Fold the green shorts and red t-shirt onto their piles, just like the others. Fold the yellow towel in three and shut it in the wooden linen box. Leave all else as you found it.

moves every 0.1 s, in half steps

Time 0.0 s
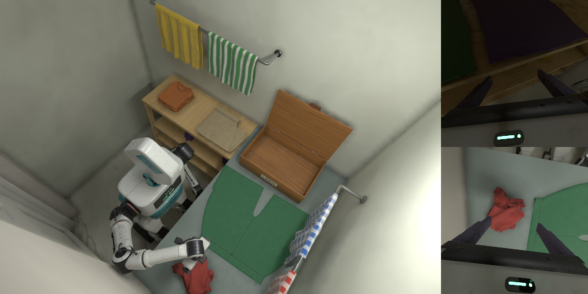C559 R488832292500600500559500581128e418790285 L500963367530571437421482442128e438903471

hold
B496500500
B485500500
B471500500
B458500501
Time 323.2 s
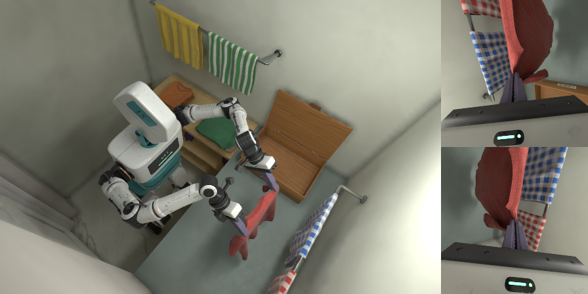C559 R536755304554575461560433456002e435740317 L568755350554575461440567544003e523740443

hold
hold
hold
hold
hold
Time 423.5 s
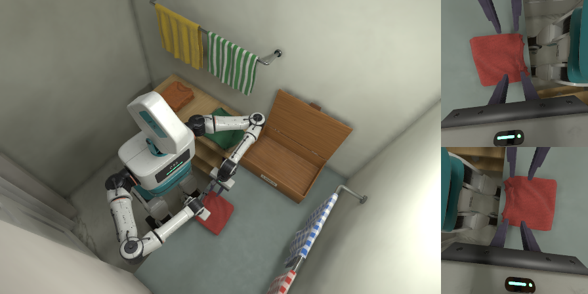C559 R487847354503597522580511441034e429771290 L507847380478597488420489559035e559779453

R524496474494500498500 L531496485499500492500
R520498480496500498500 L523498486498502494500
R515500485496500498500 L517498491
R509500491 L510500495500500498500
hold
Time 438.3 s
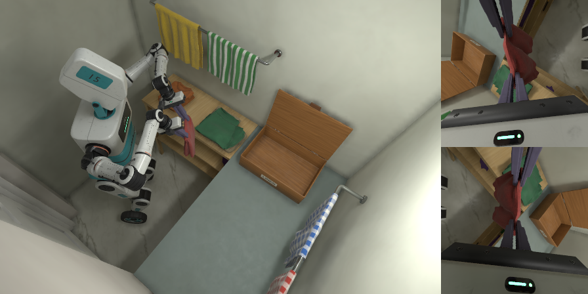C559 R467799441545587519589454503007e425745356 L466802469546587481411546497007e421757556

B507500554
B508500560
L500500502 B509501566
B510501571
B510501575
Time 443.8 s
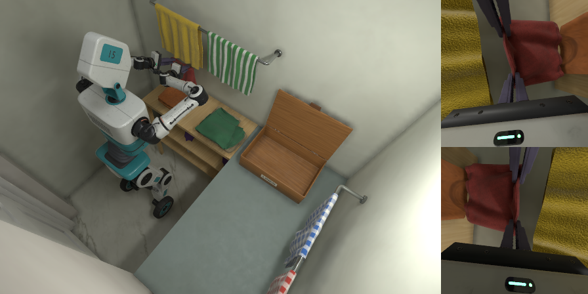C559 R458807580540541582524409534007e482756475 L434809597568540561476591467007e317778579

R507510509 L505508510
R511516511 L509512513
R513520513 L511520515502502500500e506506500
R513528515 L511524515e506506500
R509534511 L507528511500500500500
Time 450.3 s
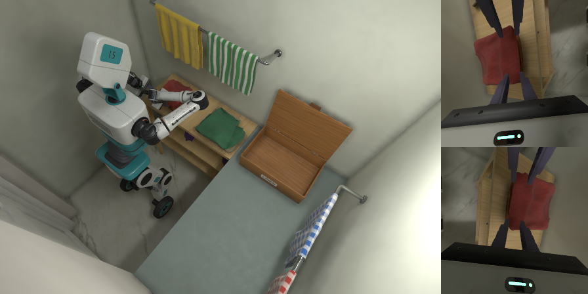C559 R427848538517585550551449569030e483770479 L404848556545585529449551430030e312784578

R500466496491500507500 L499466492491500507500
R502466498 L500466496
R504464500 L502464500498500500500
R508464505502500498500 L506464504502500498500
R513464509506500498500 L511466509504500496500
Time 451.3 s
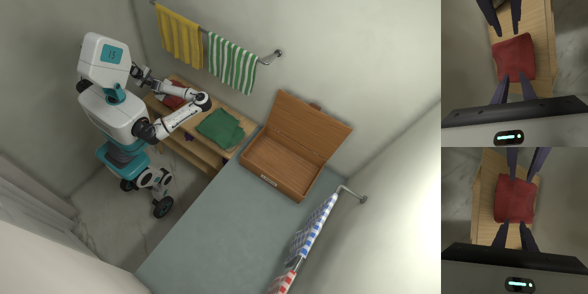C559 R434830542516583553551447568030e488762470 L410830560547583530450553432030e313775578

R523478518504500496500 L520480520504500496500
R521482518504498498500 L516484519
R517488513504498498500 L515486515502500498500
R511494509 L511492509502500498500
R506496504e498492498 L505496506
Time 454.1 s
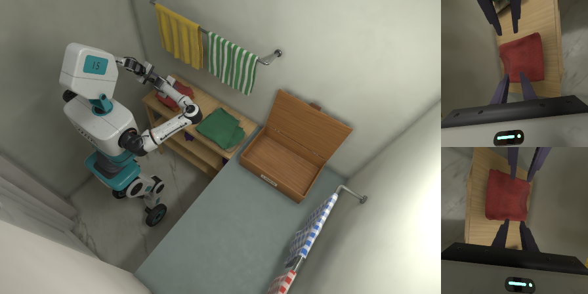C559 R439827545517582555549444567030e476764451 L414826564549581532451556433030e308774562

R515500517 L514500519 B489500500
R513500515 L513500515 B490500500
R509500513 L509500511 B492500500
R505500510e498494502 L505500510 B494500499
R505500506 L503502508 B496500499
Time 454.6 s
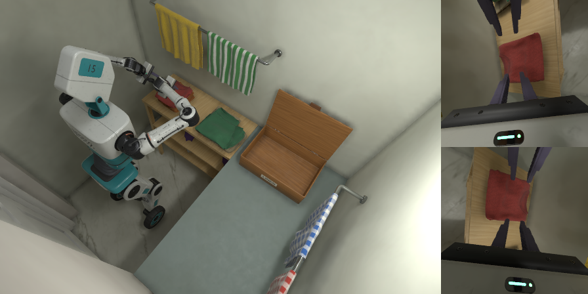C559 R439827545517582555549444567030e472764448 L414826564549581532451556433030e307775558

hold
R502500502 L502500500
hold
hold
hold
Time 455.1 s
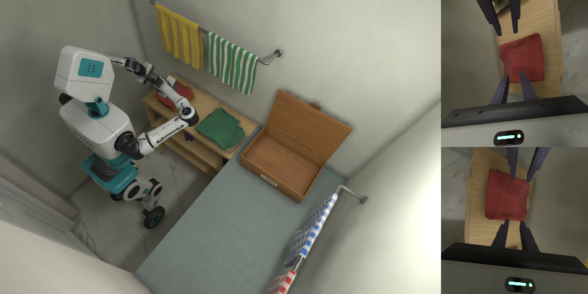C559 R439827545517581555549444567030e472764448 L414827564549581532451556433030e308775558

R502498500502500502500 L502500502
R504498500503500506500 L502500504502500498500
R506496500505502510500 L503498508506500495500
R508494503507502517500 L507496513509502493500
R512492503510502523500 L509496517511502491500
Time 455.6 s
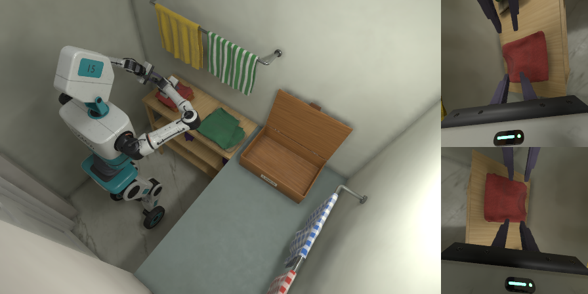C559 R441825546509580559556447564030e475766444 L415826566552578535453561436030e307776558

R516490503512504525500 L510496521513502487500
R514488503514504527500 L510496521515502487500
R514488505514504529500 L508494523515500487500
R516486505514504531500 L508492523515500487500
R516486505514504529500 L508494521515502485500
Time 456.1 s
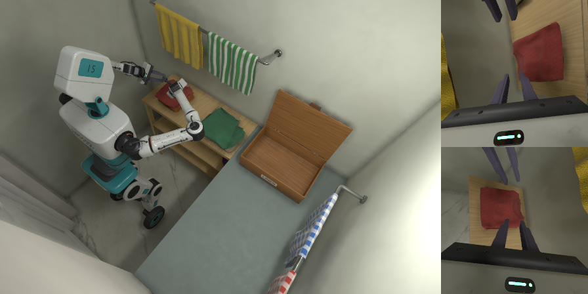C559 R445822547491572568572457555030e481773433 L418824572562565545460575447030e303779558

R516488505514504529500 L508492523515502485500
R516488505514504529500 L506492523515502487500
R516486503516504529500 L508492521515502487500
R514486505516504529500 L506492521515502487500
R514488505514504529500 L506490523515502487500
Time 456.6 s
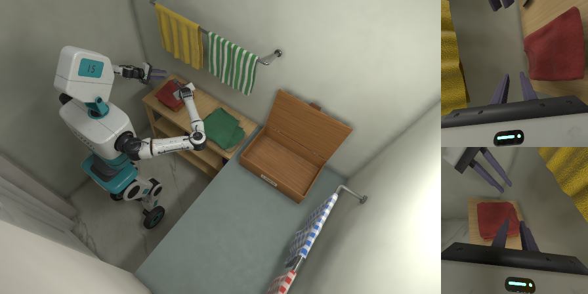C559 R449819548477559577583471548030e484781423 L420822577569551551468585458030e299784557

R514488505514504529500 L504490522515502485500
R516486505514504529500 L504490522517502485500
R516486505514504529500 L504490520517502487500
R514488505516504529500 L504490522517502487500
R516488503516504529500 L504488524517502487500
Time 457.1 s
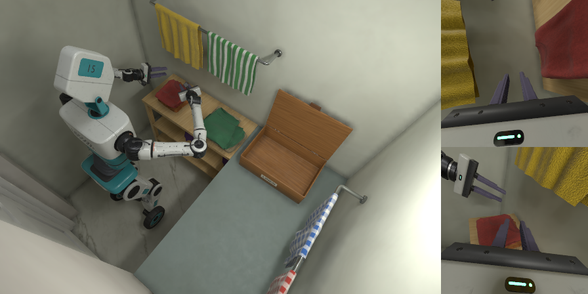C559 R453815550465538585591492541030e484791418 L421819584576532557480594474030e296790556

R516488503514504529500 L504486524515502485500
R516488505514504529500 L502486522515502485500e490518495
R514488505514504529500 L500488522517502487500
R514488505514504529500 L500488522517502487500
R514486505516504529500 L500486522517502487500
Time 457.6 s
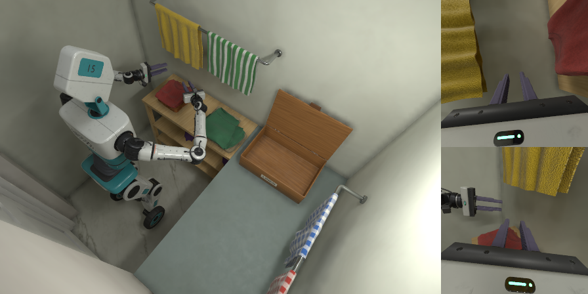C559 R457811551460517590592512538030e482804415 L421816591580513559492599489030e293796555

R516488505516506529500 L498486522517502485500
R516488503514506529500 L498486520517502485500
R516486503514504529500 L497484518517502487500
R516486505514504527500 L497484514517502487500
R516488505514504529500 L495486514517502487500
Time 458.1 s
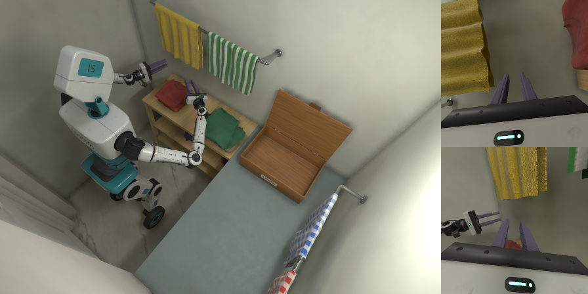C559 R462808552463494593587533537030e476818415 L421812595582494557504600506030e292804552

R514486505516504529500 L495486512517504487500
R514488505516506529503 L493484509517502487503
R514486505514506529500 L493484507517502487500
R516486505514504529500 L493484507517502487500e502514496
R516486505516504529500 L493484507517502487500
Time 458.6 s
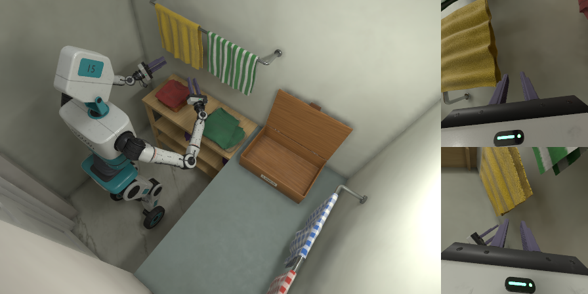C559 R466804553472472592577551539033e467831419 L419808598581475553515596522033e291810550

R514486505516504529500 L493482507517502487500
R514486505514504529500 L493482507517502489500
R516488505514506529500 L493482507517502489500
R516488505514506529500 L494482505517502487500
R516486503514504529503 L492482505517502487503
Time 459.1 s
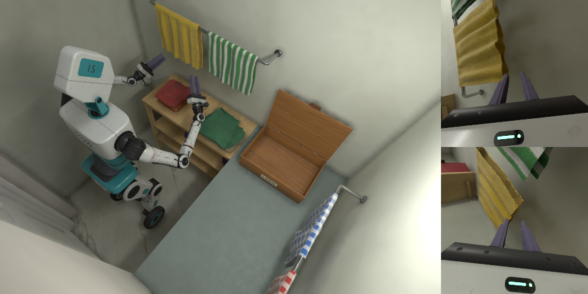C559 R470801555484456588564564543033e456841425 L417803600579460547525590535033e293812550

R516486503514504529500 L492482503517502489500
R516488505514504529500 L492480503517502489500
R514488505514504529500e458520527 L492482503517502489500
R514488503514506527500e458516525 L492484503517502489500
R512492503512504523500e462514523 L494484503513502489500
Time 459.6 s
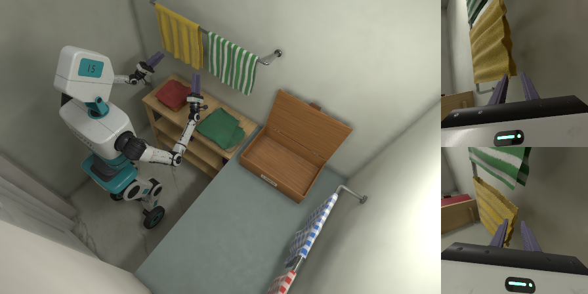C559 R474797556502443582546573550036e445846431 L415798601575445537535580548036e297813550

R510494503509502519500 L494486503511502493500
R506494502505502514500 L496492502508500495500
R502494500503502508500 L498494500504500496500
hold
hold
hold
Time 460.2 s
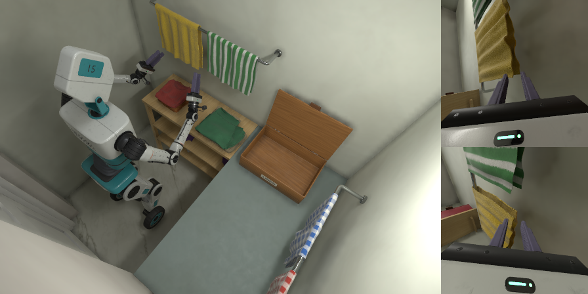C559 R475796556509440579539576553036e440848434 L414796601573439533539575553036e299813551

R500500502502500500500 L502500502
R500500504 L504498502502500500500
R497496508502500498500 L508496503502500498500
R495494510502500496500 L512492503502500498500
R495492512504500496500 L516488501504500496500
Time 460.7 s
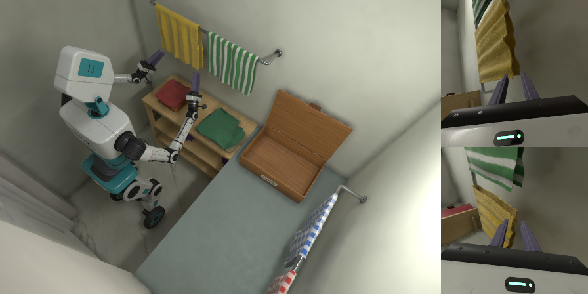C559 R475795558509438578540574554036e439847437 L416795602572438532540574554036e302813551

R493488511504500496500 L518484503504500496500
R493484513504502496500 L518482501504500496500
R493480511506502497500 L516478501506500497500
R495480508506500498500 L512476501504500496500
R496478506504500498500 L508474499502500498500
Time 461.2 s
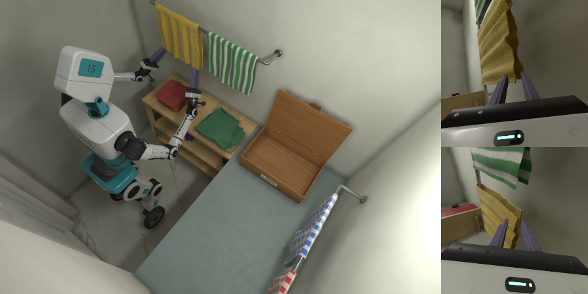C559 R473790561507434574542570558036e438845442 L420789602570434529542570557036e308813552

R498474506502500498500 L506474498502500498500
R498474504502500498500 L504476498502500498500
R498480502 L504480498502500498500
R498482502500500498500 L502484498
R498486500 L500488498
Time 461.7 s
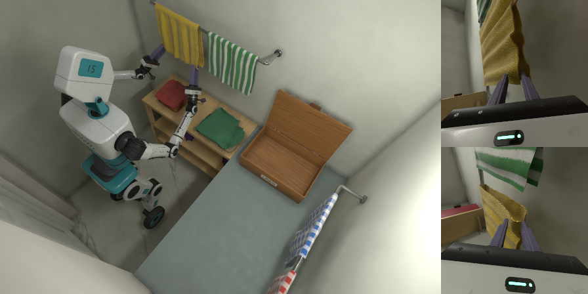C559 R472784562506433574544568559036e439844444 L421783601569433527543568559036e309811552

R500492500 L500492500
hold
hold
hold
hold
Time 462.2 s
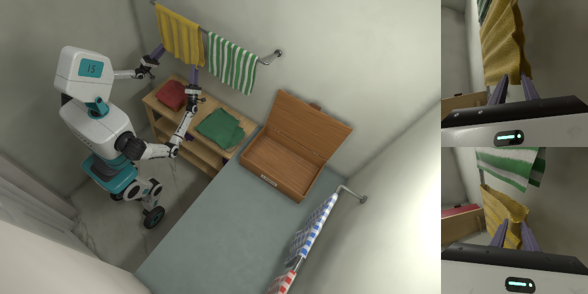C559 R472784562506433574544568559036e439844444 L421783602569433528543568559036e308811553

hold
R498500498502500500500 L498500500502500500500
L498500498
R496500496502500498500 L496500496502500498500
R495500492 L495500492502500496500
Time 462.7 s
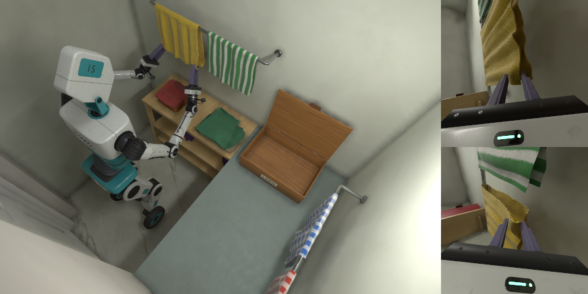C559 R472784561506432573544567560036e439844444 L421783601568432527544567560036e308811552

R493500489504500496500 L493498489504500496500
R491498487504500496500 L491498487504500496500
R489500487504498496500 L489500487504500496500
R489500487506498497500 L489500487506500497500
R491500489504500496500 L493498489
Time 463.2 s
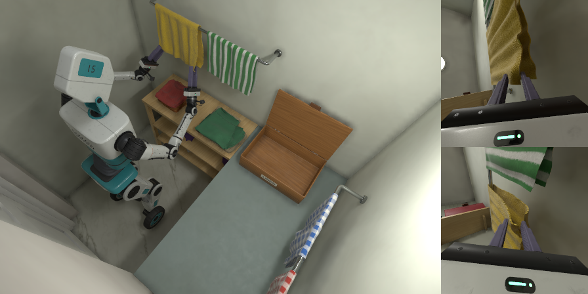C559 R469784558503429570545563563036e438845443 L418782598566429524546563562036e307812552

R493498491504500498500 L495500492504500498500
R495498494502500498500 L495498494
L498500496502500498500
hold
R500500500
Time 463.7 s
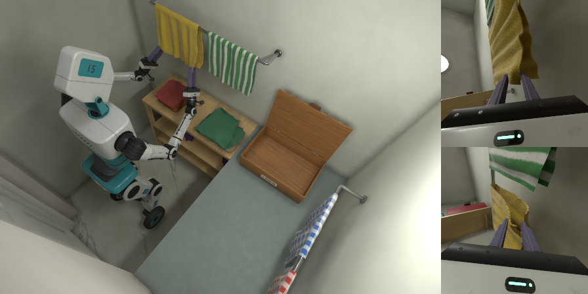C559 R468783556502427569546562564036e437846442 L418782596565427522547561564036e307812552

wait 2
R500502500 L500502500
R500504500 L500504500
R502508502 L500508502498500500500
R502510502 L502510504
R504514504 L502514504498500500500
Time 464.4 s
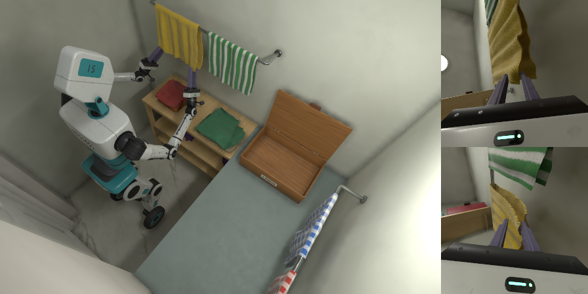C559 R468785556502427569546562564036e437846442 L418784597565427523547562563036e308813552

R504518504 L504518504498500502500
R504518504498500502500 L503520506
R503518506 L503520506
R505518506 L503520508
R505516506 L503518508
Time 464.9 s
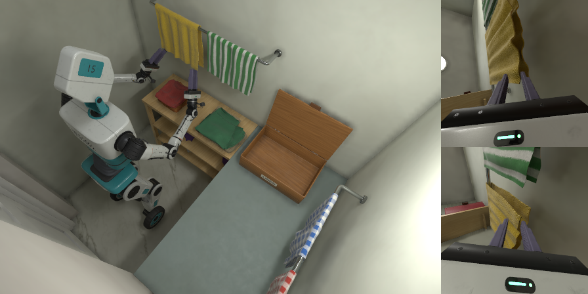C559 R470790558503428570546563563036e436846443 L418789599566428523546563563036e310814551

R504514504 L502516506
R502510504 L502512504
R502506502 L502508504
R502504502 L500504504
L500502502
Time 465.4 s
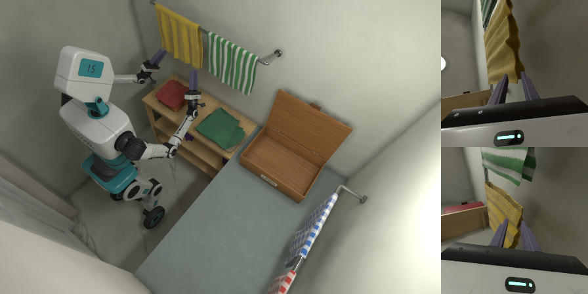C559 R470793559503428569546563563036e436845444 L419792600566428523546563563036e312815550

hold
L500500500498500500500
hold
hold
hold
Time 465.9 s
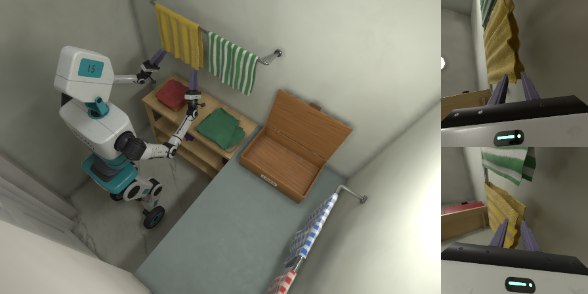C559 R470792559503428570546563563036e436845444 L419792600566428524546563562036e312815550

L500498500
R502498502 L502496502
R502496504 L504494504
R502492506 L506492504
R501490508 L508488505
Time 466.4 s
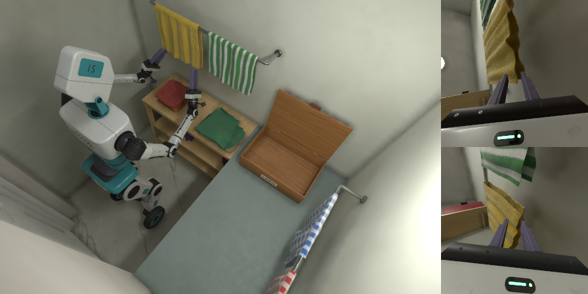C559 R471792560503428570546563563036e436844445 L419790601566428524546563562036e312815551

R503488508 L509486507
R503488510 L509486507
R503488510 L509486507
R503486510 L509486509
R503486510 L509486509502500500500
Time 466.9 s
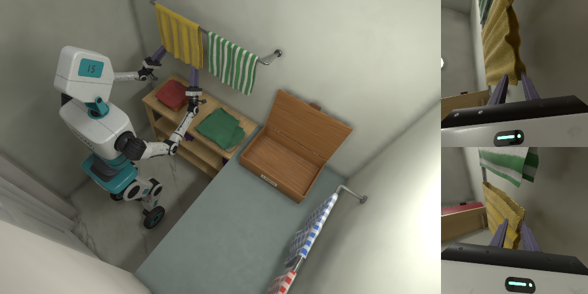C559 R471788563503428569546563563036e438842448 L422786603565428524546563562036e315813551

R503488510 L509486507
R503488510 L509486507
R501488508 L507488507
R502492506 L505490506
R502496504 L504494504
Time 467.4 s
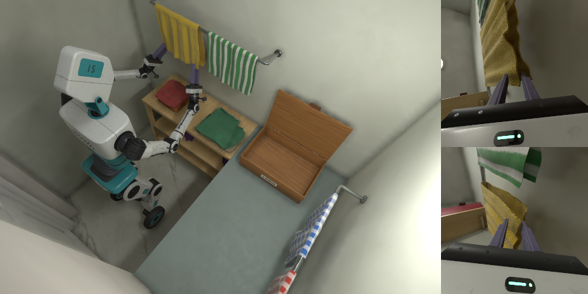C559 R472785565503428570546563563036e438840450 L424783604566428523546563563036e318811552

R502498504 L502496502
hold
R500498500
hold
hold
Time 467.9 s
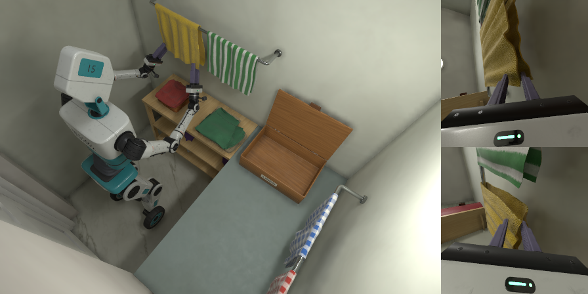C559 R472785565503428570546563563036e439840451 L425783605566428523546563563036e318811552

hold
R502502500500500500495 L502502500500500502494
R502504502500500500490 L502502502500500502490
R502502504 L502502504500500500490
R502502504500500500496 L504504502500500500496
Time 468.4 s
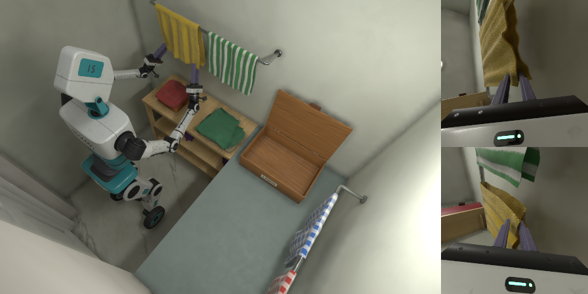C559 R472785566503428570546563563022e439839451 L425783605566429523546563563026e318811552

R504504502 L504504502
R504504502500500500496 L502502504500500500490
L502502504500500500496
R502502504500502500495 L504504502500500500497
R502504504 L504504502
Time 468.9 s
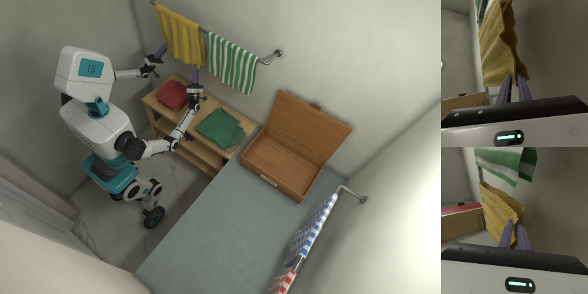C559 R473786567503428569546563563013e439839452 L426784606566429523546563563016e320811552

R502504504500500500497 L502502504500500500494
R502504502 L502502504
R502502502 L502504502
R502502502
hold
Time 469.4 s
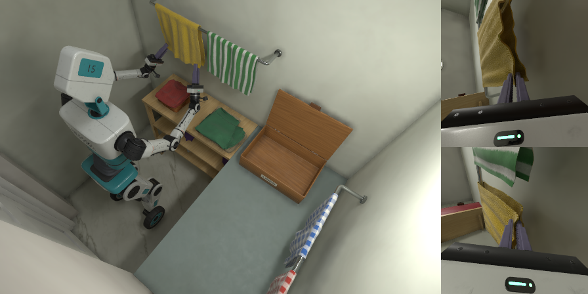C559 R474787567503428570546563563010e439838453 L426785607566429523546563563009e321811551

hold
R500498500500500500495 L500500500500500500495
R500500500498500500495 L500500500500500500495
R500500500498500500495 L500500500500500500495
R500500500500500500500
hold
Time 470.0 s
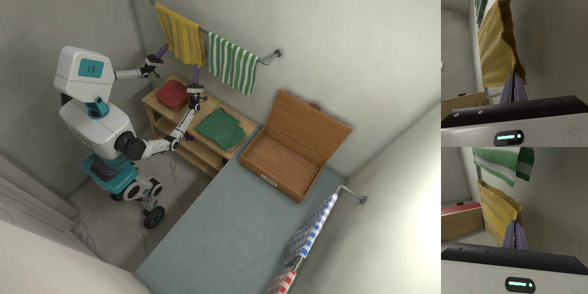C559 R474787567503429570546563562003e439838453 L426785607566429523546563563004e321811551

hold
hold
L500500500500500500490
hold
hold
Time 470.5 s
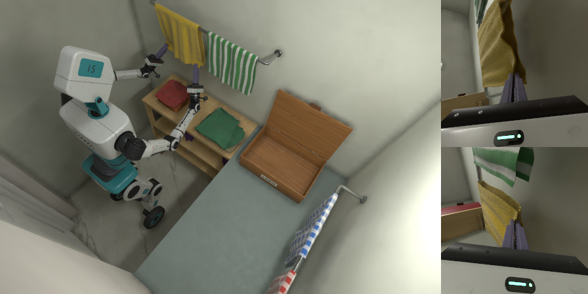C559 R474787567503429570546563562003e439838453 L426785607566429523546563563004e321811551

hold
hold
hold
hold
hold
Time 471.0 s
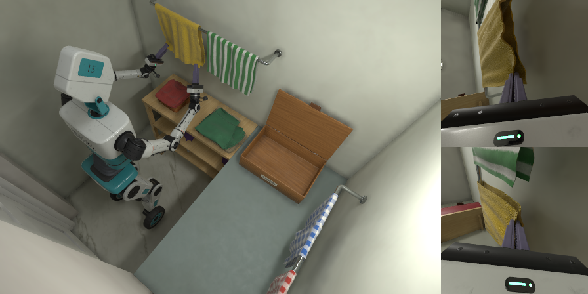C559 R474787567503428570546563562003e439838453 L426785607566429523546563563003e321811551

hold
hold
hold
hold
hold
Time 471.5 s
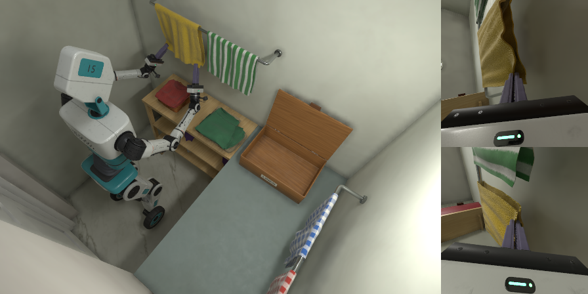C559 R474787567503429570546563562003e439838453 L426785607566429523546563563003e321811551

hold
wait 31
R498496498 L498496498498500500500
R497490494498500502500 L497490494496500502500
R495480488494500505500 L491480487494498503500
R493468483489500507500 L488470481492500505500
